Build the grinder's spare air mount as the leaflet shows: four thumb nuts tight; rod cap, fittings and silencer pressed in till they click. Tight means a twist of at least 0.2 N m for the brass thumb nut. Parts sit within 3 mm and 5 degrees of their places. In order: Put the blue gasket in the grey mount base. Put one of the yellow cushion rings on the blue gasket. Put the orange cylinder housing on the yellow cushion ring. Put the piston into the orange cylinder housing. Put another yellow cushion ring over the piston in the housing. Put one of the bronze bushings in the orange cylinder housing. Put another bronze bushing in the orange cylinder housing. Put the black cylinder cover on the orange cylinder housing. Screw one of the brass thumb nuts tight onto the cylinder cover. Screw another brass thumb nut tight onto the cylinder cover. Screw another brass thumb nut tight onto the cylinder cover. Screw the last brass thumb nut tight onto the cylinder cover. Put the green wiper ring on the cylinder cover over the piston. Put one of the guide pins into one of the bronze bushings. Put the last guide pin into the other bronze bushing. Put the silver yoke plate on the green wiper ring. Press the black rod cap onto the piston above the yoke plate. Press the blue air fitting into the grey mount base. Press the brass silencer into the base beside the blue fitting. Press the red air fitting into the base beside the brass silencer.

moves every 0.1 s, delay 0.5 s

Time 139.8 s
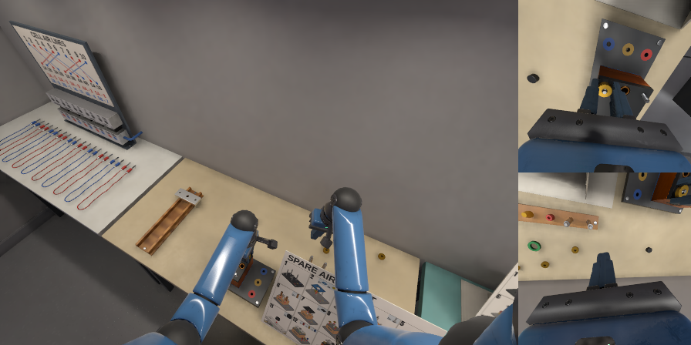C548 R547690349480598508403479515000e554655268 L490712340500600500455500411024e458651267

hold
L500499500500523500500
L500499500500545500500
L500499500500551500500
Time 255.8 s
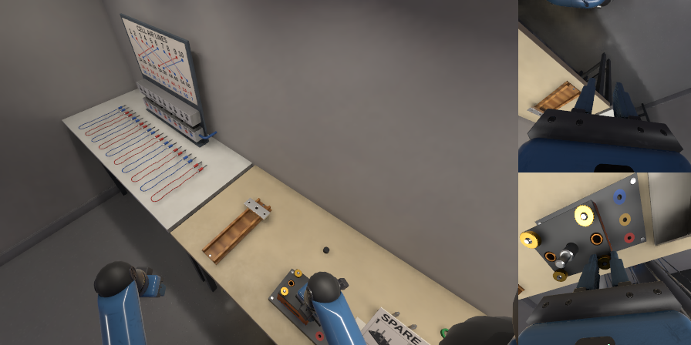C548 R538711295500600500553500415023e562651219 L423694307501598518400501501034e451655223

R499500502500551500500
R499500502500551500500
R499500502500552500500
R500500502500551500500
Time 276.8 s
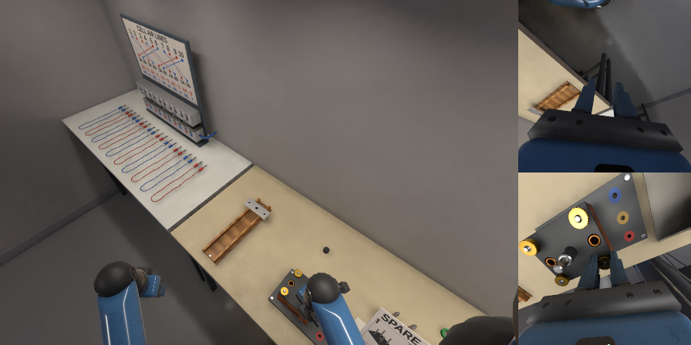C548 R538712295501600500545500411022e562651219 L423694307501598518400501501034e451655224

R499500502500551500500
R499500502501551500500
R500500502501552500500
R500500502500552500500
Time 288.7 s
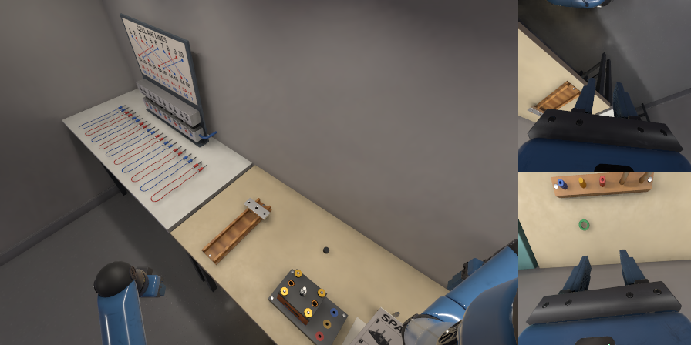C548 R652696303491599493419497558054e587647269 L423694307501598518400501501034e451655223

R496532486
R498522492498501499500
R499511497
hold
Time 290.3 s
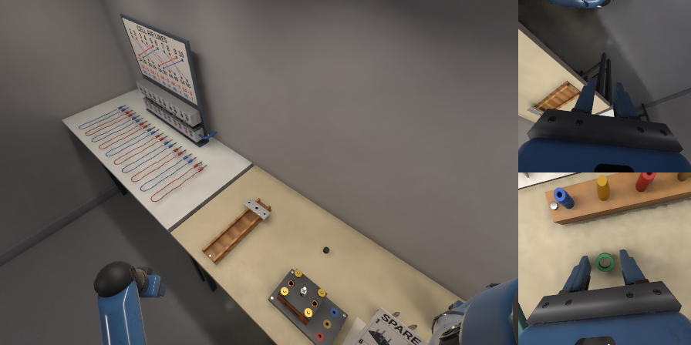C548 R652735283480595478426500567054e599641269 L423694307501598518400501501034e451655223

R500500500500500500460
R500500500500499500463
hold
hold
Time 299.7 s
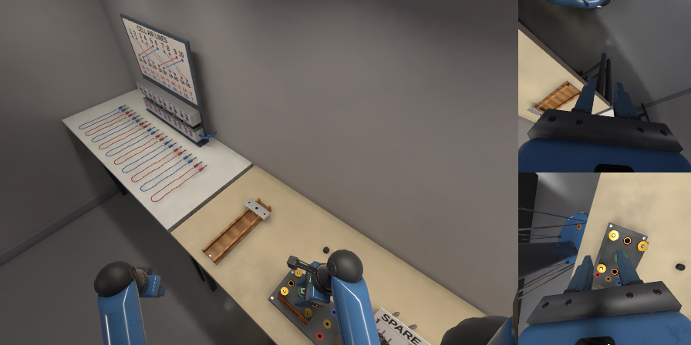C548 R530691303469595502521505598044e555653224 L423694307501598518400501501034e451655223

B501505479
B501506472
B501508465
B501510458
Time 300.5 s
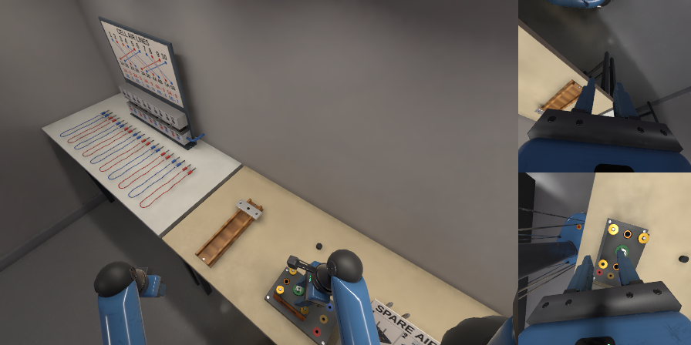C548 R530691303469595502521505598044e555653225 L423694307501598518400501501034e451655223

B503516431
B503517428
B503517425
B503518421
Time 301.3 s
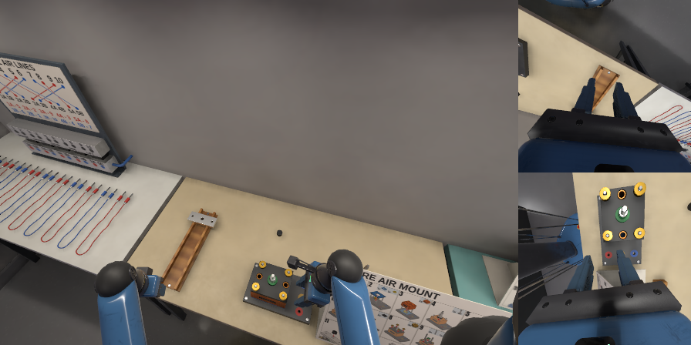C548 R530691303469595502521505598044e556653226 L423694307501598518400501501034e452655222

B503519419
B503519420
B503518422
B503517425
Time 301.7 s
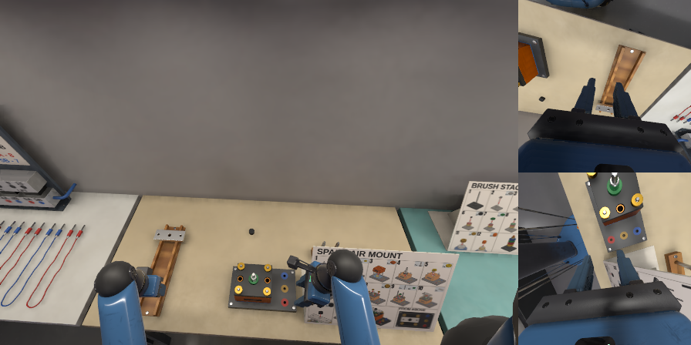C548 R530691303469595502521505598044e556653226 L424694307501598518400501501034e452655222

B503517428
B503516432
B502515437
B502514441
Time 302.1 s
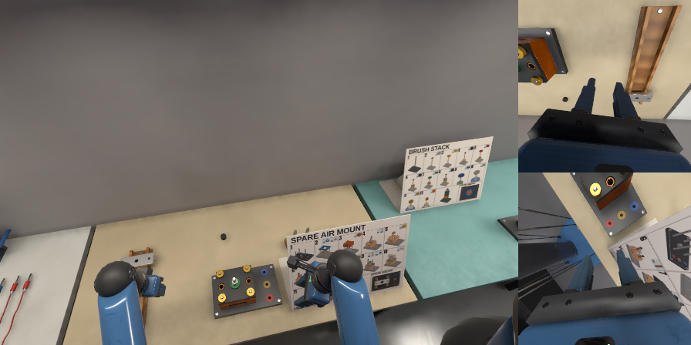C548 R530691303469595502521505598044e556653226 L423694307501598518400501501034e452655222

B502512447
B502511453
B501510459
B501508465
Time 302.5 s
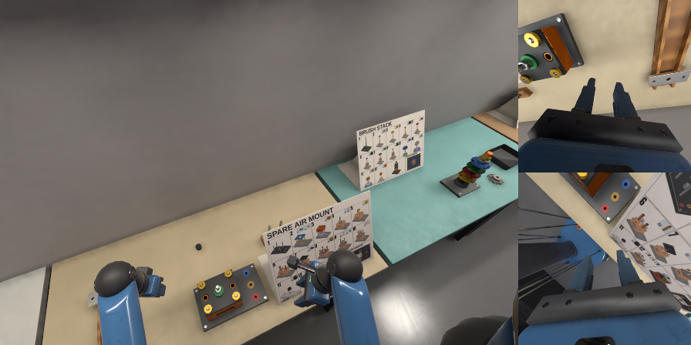C548 R530691303469595502521505598044e556653226 L424694307501598518400501501034e452655222

B501506472
B500505480
B500503487
B500501494
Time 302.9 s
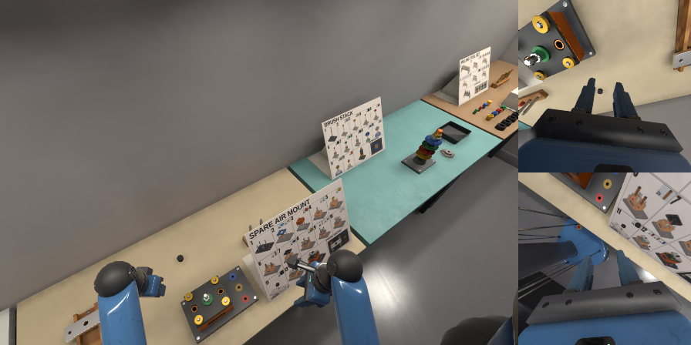C548 R530691303469595502521505598044e555653225 L423694307501598518400501501034e452655223

hold
hold
hold
hold
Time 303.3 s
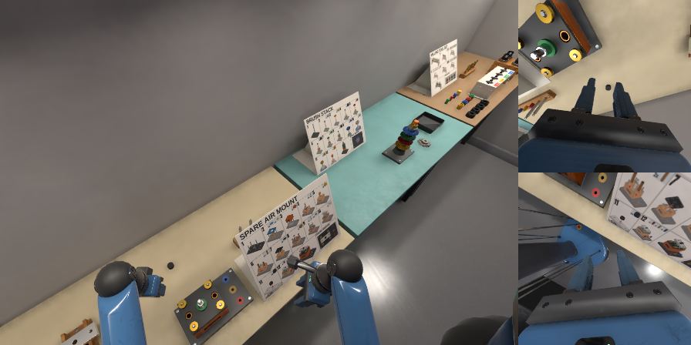C548 R530691303469595502521505598044e555653224 L424694306501598518400501501034e451655223

L506501507500503500497
L514502515500506500500
L522502524499510500500
L528502531499513499500
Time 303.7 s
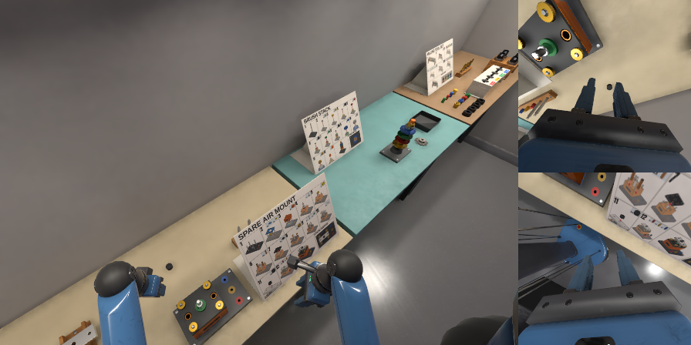C548 R530691303469595502521505598044e555653224 L423694307501598518400501501034e451655223

L532503536499515499500
L533504537499515499500
L533504537500515499500
L533504538500516498500
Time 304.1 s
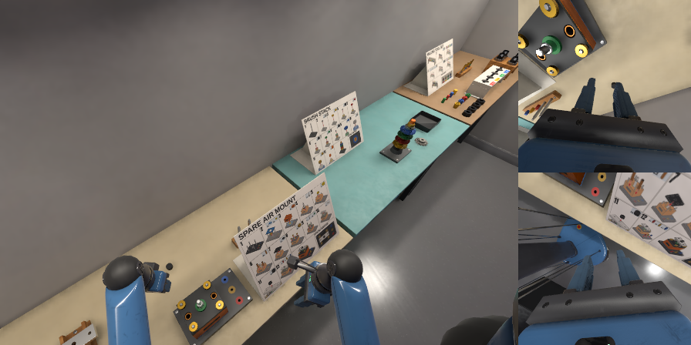C548 R530691303469595502521505598044e555653224 L428695311502598518400500507033e450656226

L533504538500516498500
L533504537500516499500
L534504537501516499500
L534504537501515499500
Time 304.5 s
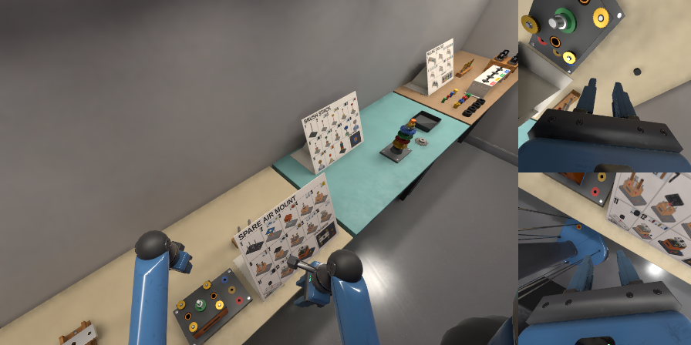C548 R530691303469595502521505598044e555653224 L442696327506599515404501529031e445657238

L534503536501515499500
L534503535502515499500
L534503533503514499500
L532504529503512500500
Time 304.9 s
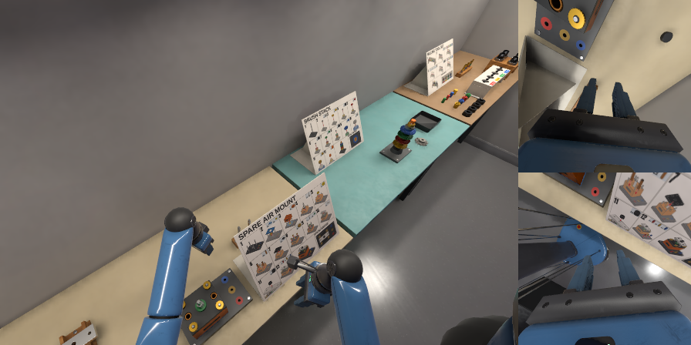C548 R530691303469595502521505598044e555653224 L457699343511599512414503551031e446655255

L524506521502509500500
L515508512502505500500
L506505505501502500500
hold
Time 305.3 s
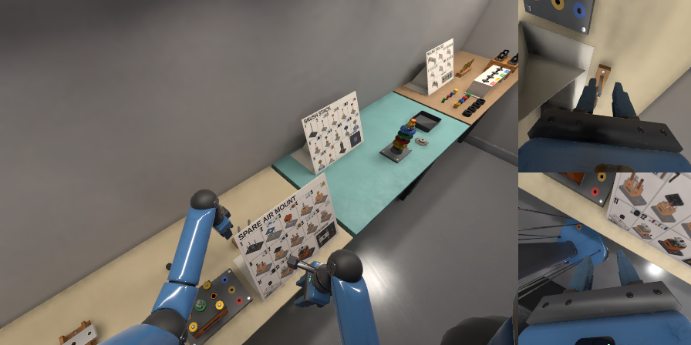C548 R530691303469595502521505598044e555653224 L472700359514598511428503570031e450650272

L499500500
hold
L500501500
L500508501
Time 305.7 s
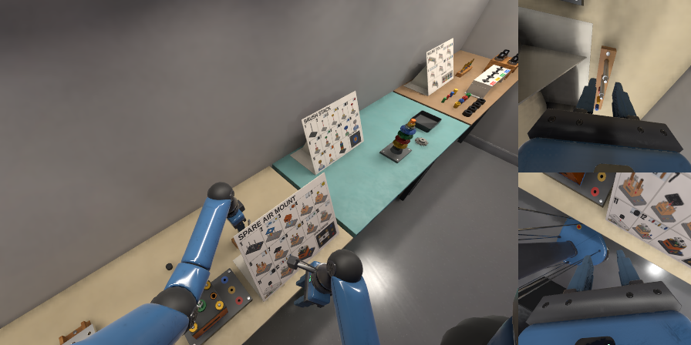C548 R530691303469595502521505598044e555653224 L482703367515598512437500578031e455645282

L500515501501499500500
L500518500
L500519499
L499517500
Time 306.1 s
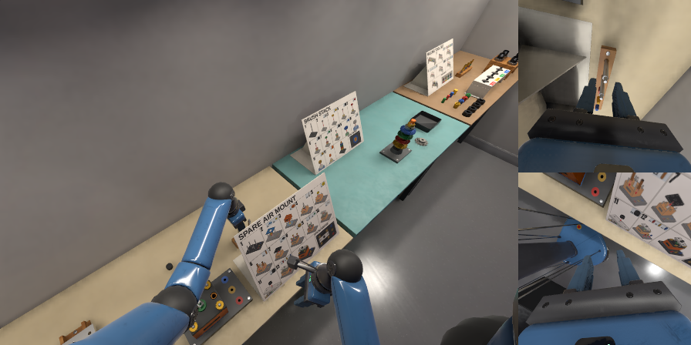C548 R530691303469595502521505598044e555653224 L482704367516598512437500578031e455644282

L500514500
L500509500
hold
hold
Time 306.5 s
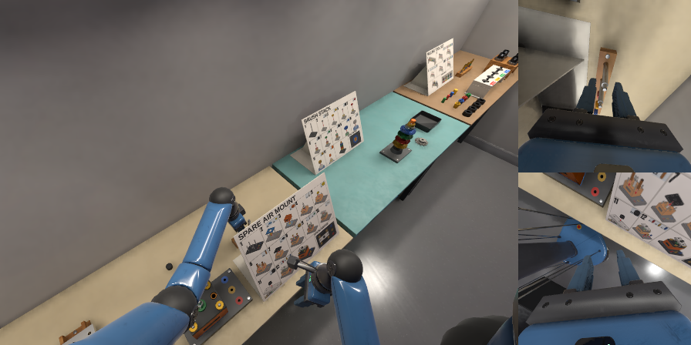C548 R530691303469595502521505598044e555653224 L482710368515598513436500577031e455644282

L500499500500500500469
hold
hold
hold
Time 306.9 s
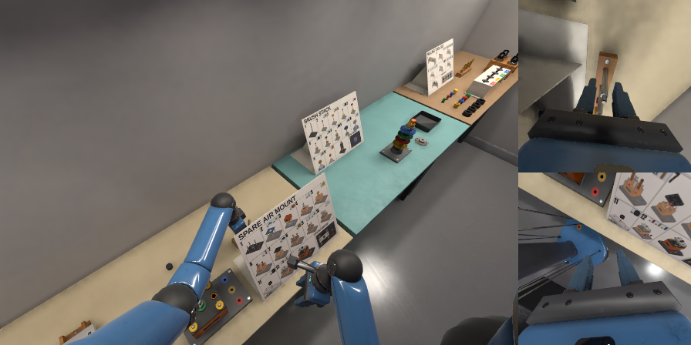C548 R530691303469595502521505598044e555653224 L482716368515598513436500577031e455644283

hold
hold
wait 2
L500491500
L500482500
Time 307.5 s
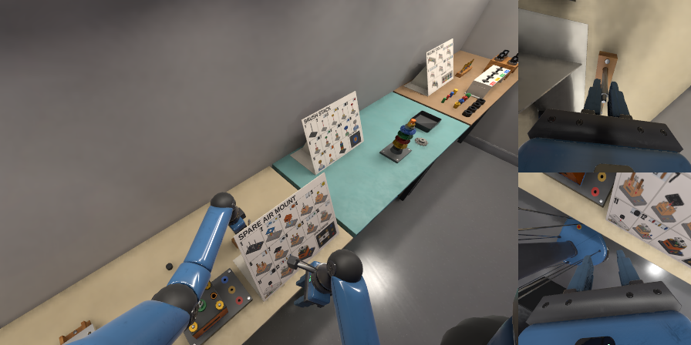C548 R530691303469595502521505598044e555653224 L482716368515598513436500577011e456644283

L500477500
L499476499
L495477495
L490480490499500499500
L481482482499500498500
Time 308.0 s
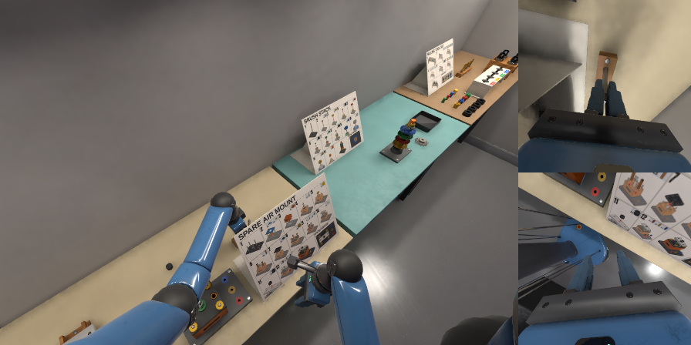C548 R530691303469595502521505598044e555653224 L482714368515598513436500577011e455644283

L473482473
L470484466499500499500
L470486463
L471487460
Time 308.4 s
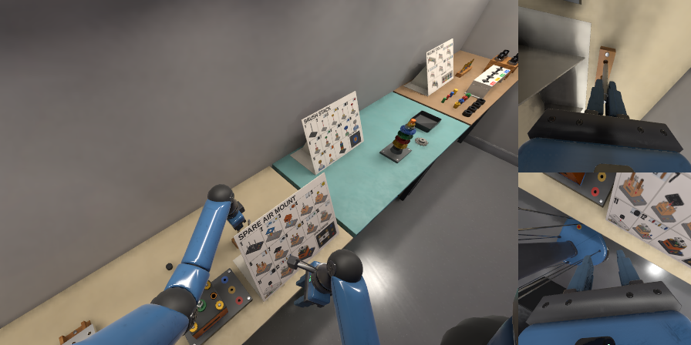C548 R530691303469595502521505598044e555653224 L481704367515598513436500577011e455645281

L473488459
L476489458500501501500
L478490457
L480490455500500502500
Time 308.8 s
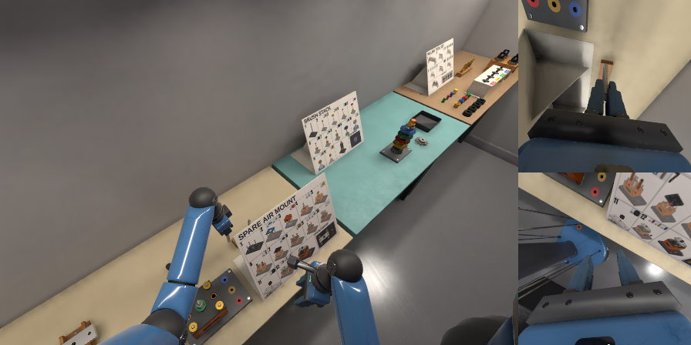C548 R530691303469595502521505598044e555653224 L470696356518598512436502577011e450651270

L482491454
L484492453
L487493452500500501500
L490495451
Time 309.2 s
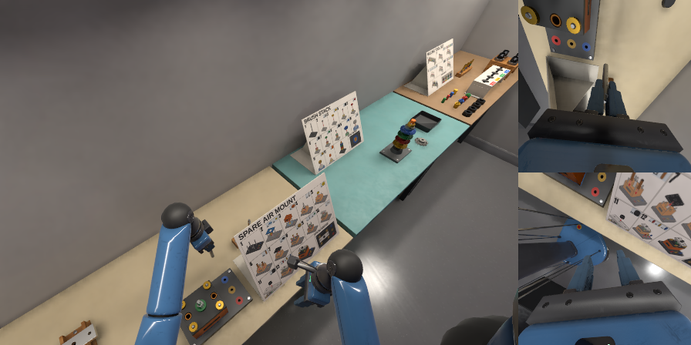C548 R530691303469595502521505598044e555653224 L458691338518598512437502577011e446655254

L492498453
L496503460
L498509470
L499513483
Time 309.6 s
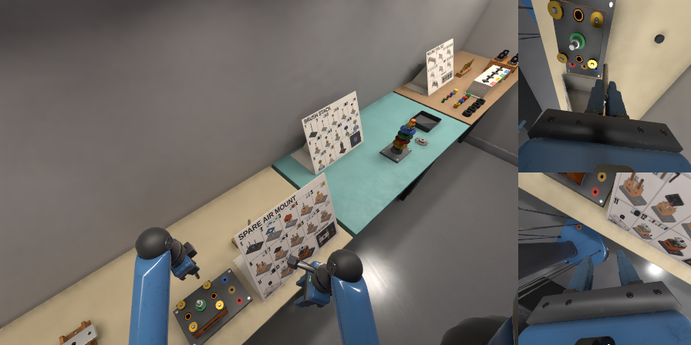C548 R530691303469595502521505598044e555653224 L450686318516598513437500577011e446657235

L500514495
L500510500
hold
hold
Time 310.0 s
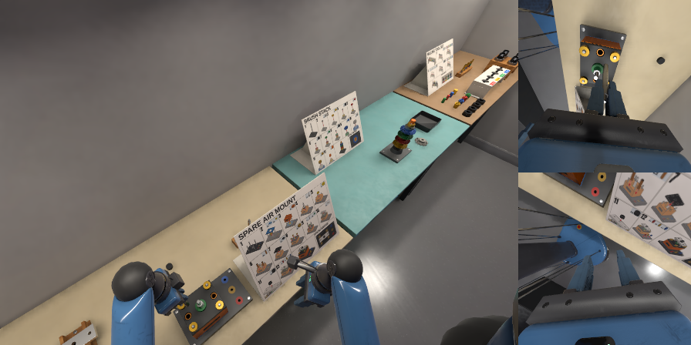C548 R530691303469595502521505598044e555653224 L446685298515598513437499577011e449654216

hold
hold
L500500500500500499500
L500502500
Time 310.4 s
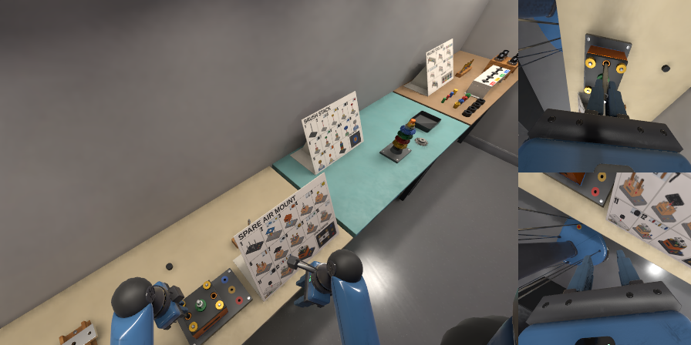C548 R530691303469595502521505598044e555653224 L446691294515598513437500578011e450652209

L500504500
L500505500
L500505500
L500504500
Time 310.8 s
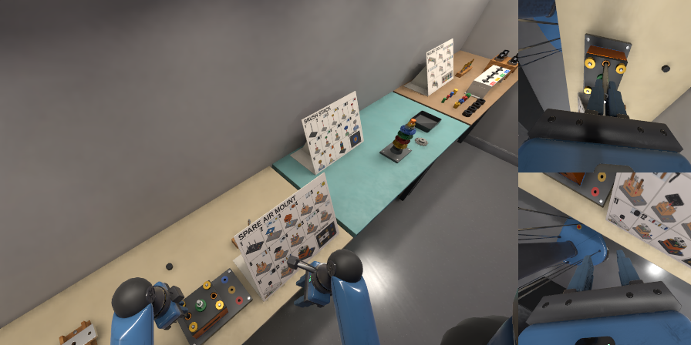C548 R530691303469595502521505598044e555653224 L446691294515598513437500577011e450652209

L500504500
L500504500
L500503500
hold
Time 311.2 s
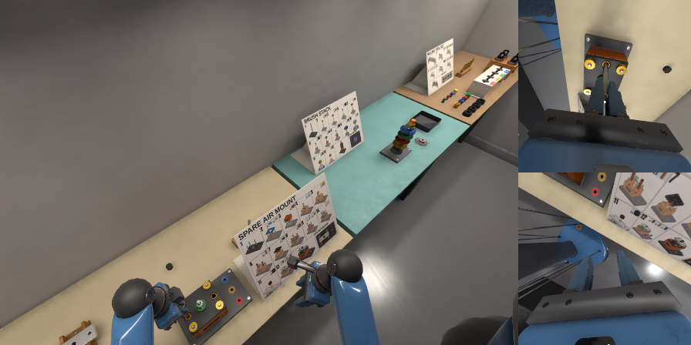C548 R530691303469595502521505598044e555653224 L446693293516598513437500577011e451652209

hold
hold
L500508499
L500517499
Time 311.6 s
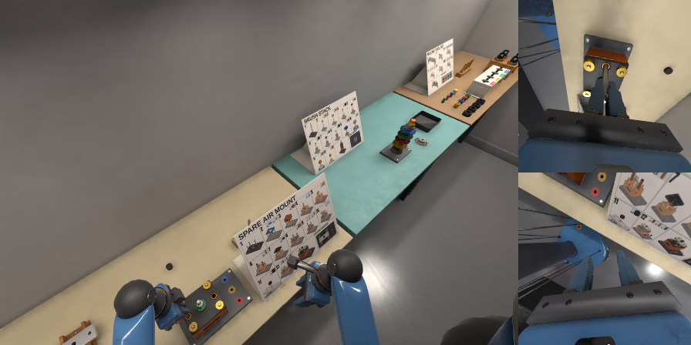C548 R530691303469595502521505598044e555653224 L446695294516598513437500577011e451652209

L500525499
L500528500
L500524500
L500518500500500500514
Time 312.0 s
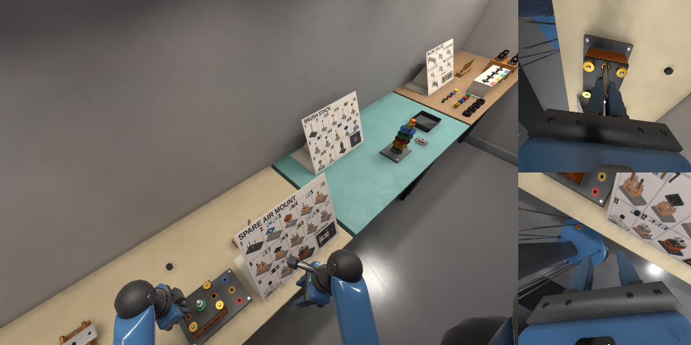C548 R530691303469595502521505598044e555653224 L446696294516598513437500577011e451652209

L500509500500500500511
L500502500
hold
hold
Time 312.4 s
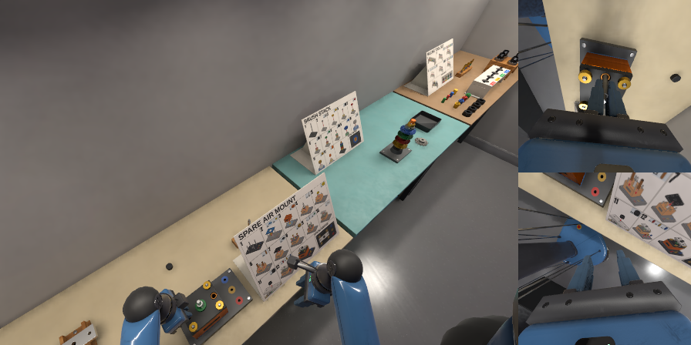C548 R530691303469595502521505598044e555653224 L446707294516598513437500577011e451651207

hold
hold
L500500500
hold
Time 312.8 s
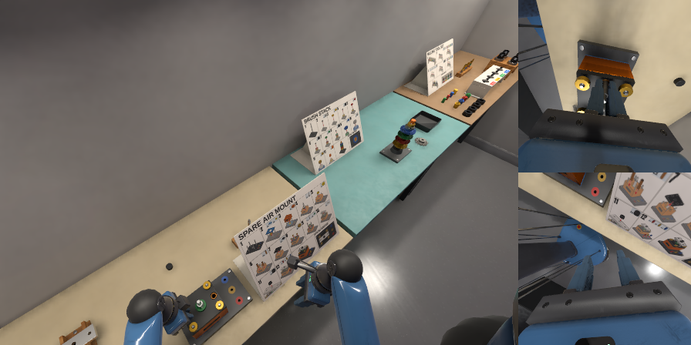C548 R530691303469595502521505598044e555653224 L446711294516598513437500577018e451651207

hold
L500489500
L500479500
L500474501
L501473504500501500510
L505477518500503499500
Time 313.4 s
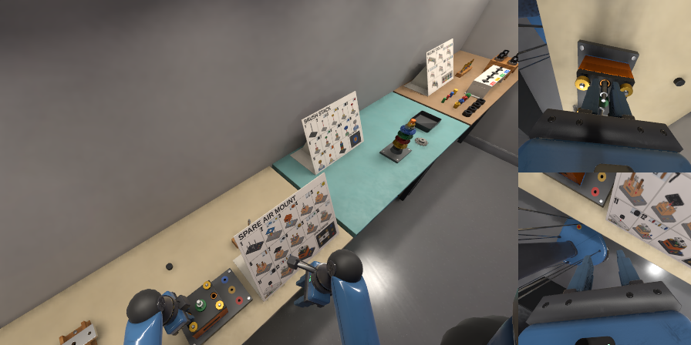C548 R530691303469595502521505598044e555653224 L446710294516598513437500577022e451651207

L509484532499505498500
L511490544499507498500
L514494550500509497500
L516497551501509497500
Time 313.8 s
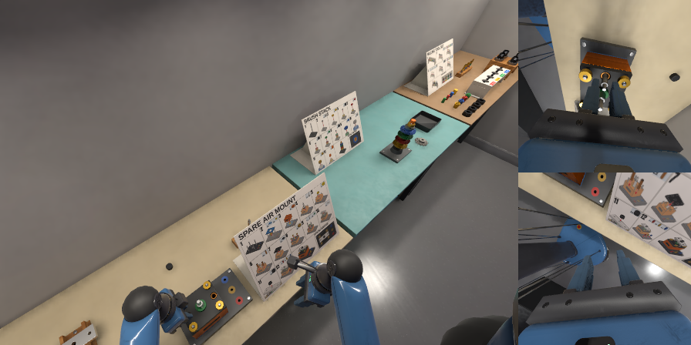C548 R530691303469595502521505598044e555653224 L446703294516598513437500577022e451651208

L517498550501509497500
L519499549501509497500
L521500549501508497500
L523501548502508497500
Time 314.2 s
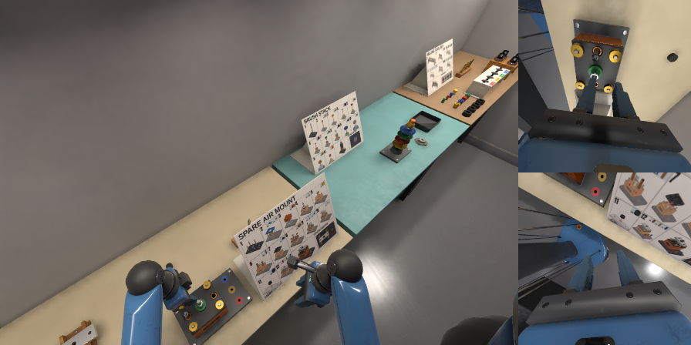C548 R530691303469595502521505598044e555653225 L449695307519598511443502582032e447655223

L524502548502508497500
L526503546502508496500
L529503545502509496500
L531504543503508497500
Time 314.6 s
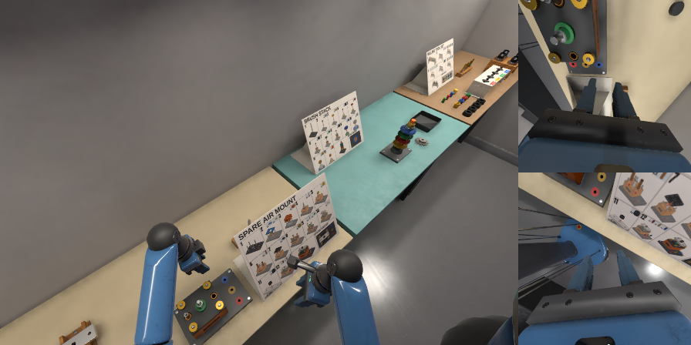C548 R530691303469595502521505598044e555653224 L457694329525597509455503589032e445656246

L533505541503508497500
L534508537503507497500
L534510533503506497500
L526512522502505498500
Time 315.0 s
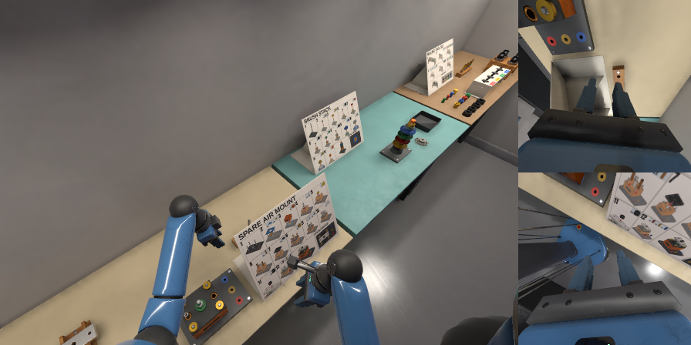C548 R530691303469595502521505598044e555653224 L468695350530595507467504594032e447652267

L516512513502503498500
L506508505
hold
hold
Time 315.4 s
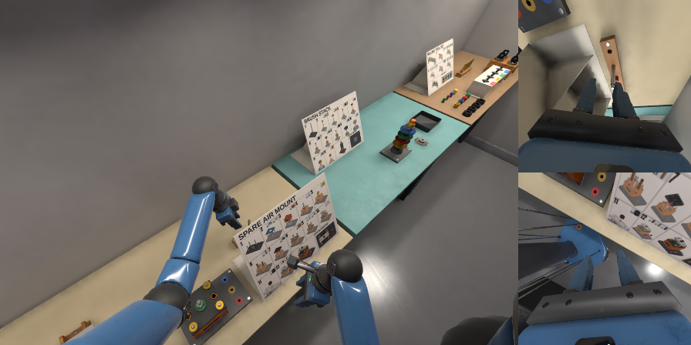C548 R530691303469595502521505598044e555653224 L483698368536593506479502598032e452643286

L500500499
hold
hold
L501500501
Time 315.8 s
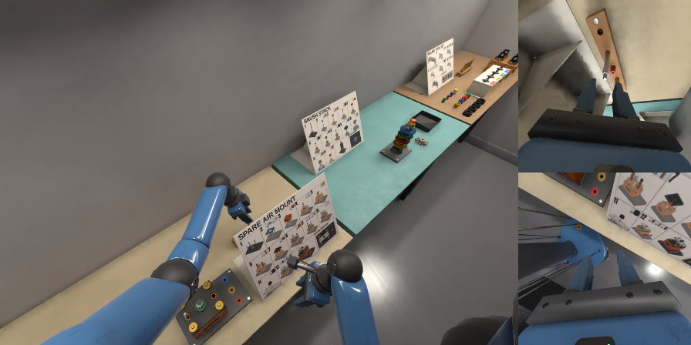C548 R530691303469595502521505598044e555653224 L491702375538592506484501599032e455637294

L501501501
hold
hold
hold
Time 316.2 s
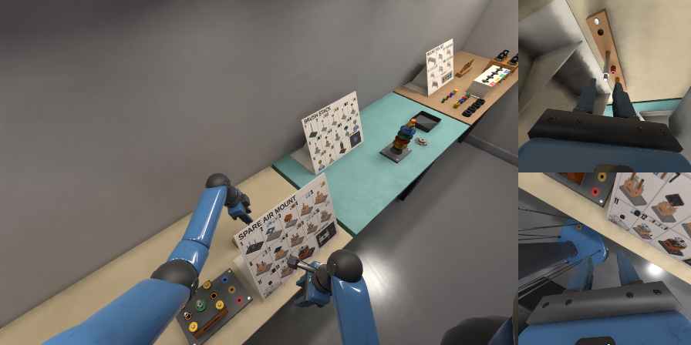C548 R530691303469595502521505598044e555653224 L491702375539592506484500599032e455637294

L500507499
L500515499
L500518499
L500517500
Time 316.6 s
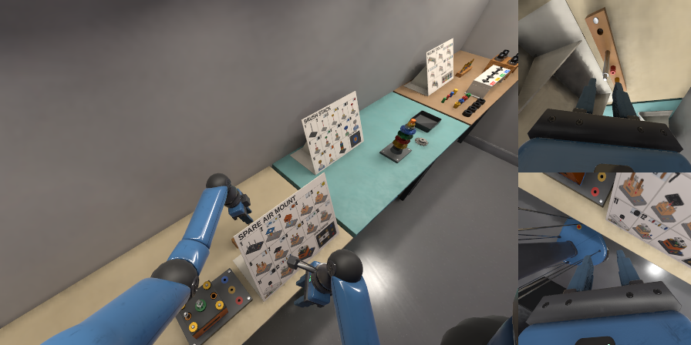C548 R530691303469595502521505598044e555653224 L491703375538592506484500599032e455637294

L500516500
L500514500
L500509500
hold
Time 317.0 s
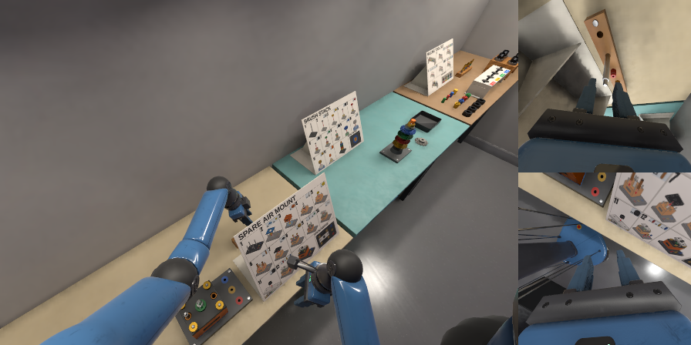C548 R530691303469595502521505598044e555653224 L491707375539592506484500599032e455636295

hold
L499499499501500500468
hold
L500500500
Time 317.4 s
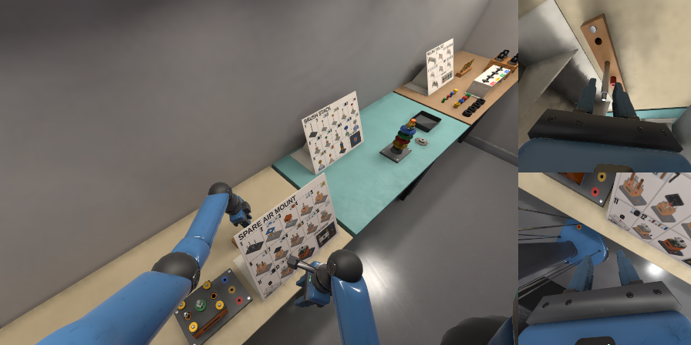C548 R530691303469595502521505598044e555653224 L491714375539592506484500599032e456634297

hold
hold
hold
hold
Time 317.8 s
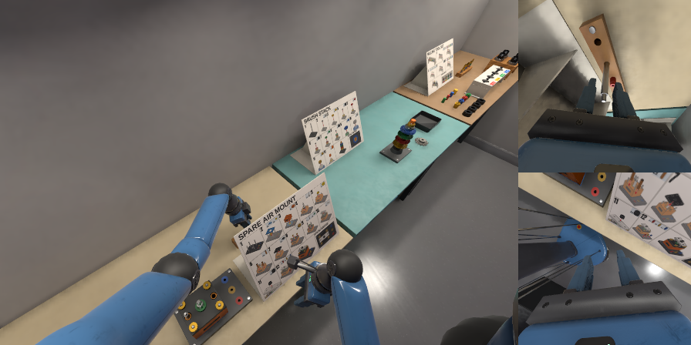C548 R530691303469595502521505598044e555653224 L491714375539592507484499599032e456634297

hold
hold
hold
L500499500
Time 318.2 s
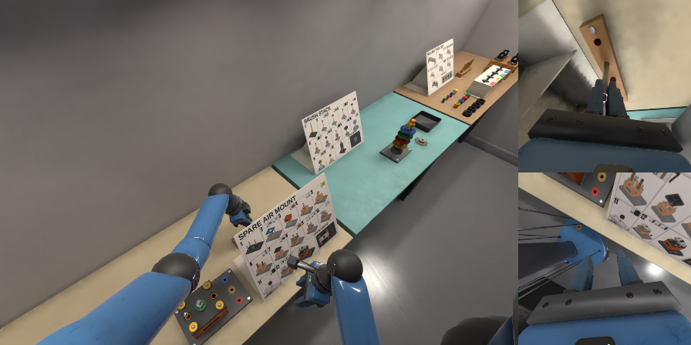C548 R530691303469595502521505598044e555653224 L491714375539592507484499599011e456634297

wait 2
L499490500
L499481500
L500477500
L499475499
L495477495500499500500
L488482490499498500500
L479484480499495501500
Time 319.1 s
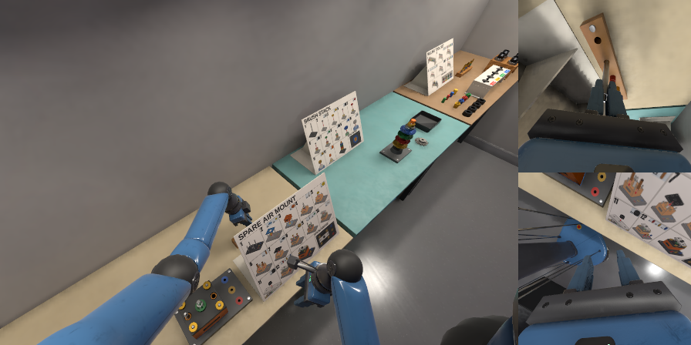C548 R530691303469595502521505598044e555653224 L491711375539592507484499599011e455635296

L471485471500492501500
L468485465500490500500
L470485461500490499500
L474486458500490500500
